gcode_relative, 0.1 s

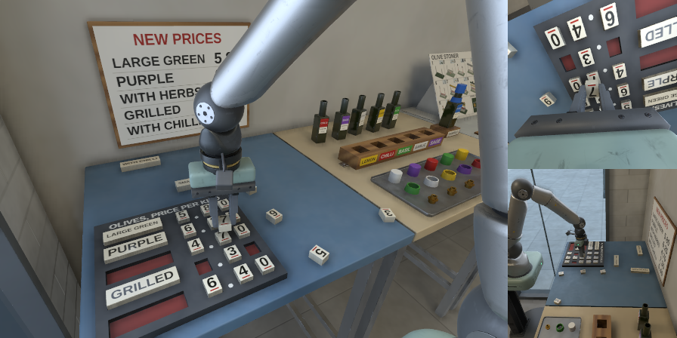R 439 114 60, 1 0 -100, 24 97 0, 23. Base. Camera 53 264 413, 76 -42 -50, -47 -88 2

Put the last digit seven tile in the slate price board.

G91 G1 X-15.2 Y17.7 Z0.1 A0.2 B-0.1 C3.7 S13.2
